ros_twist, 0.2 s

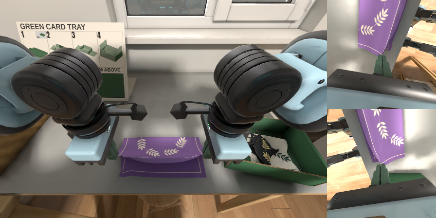R 379 -111 855, 0 0 -100, 100 0 0, 1. L 378 127 851, -1 0 -100, -100 0 1, 0. Base. Head 0 46. Camera 241 0 1152, 70 0 -72, 0 -100 0

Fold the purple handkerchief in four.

right_twist: {linear: {x: -0.058, y: -0.001, z: -0.081}, angular: {x: 0.00, y: 0.00, z: 0.00}}
right_gripper: {position: 0.000}
left_twist: {linear: {x: -0.058, y: 0.001, z: -0.076}, angular: {x: 0.00, y: 0.00, z: 0.00}}
left_gripper: {position: 0.000}
cmd_vel: {linear: {x: 0.000, y: 0.000}, angular: {z: 0.00}}
head: {pan: 0.00, tilt: 0.00}
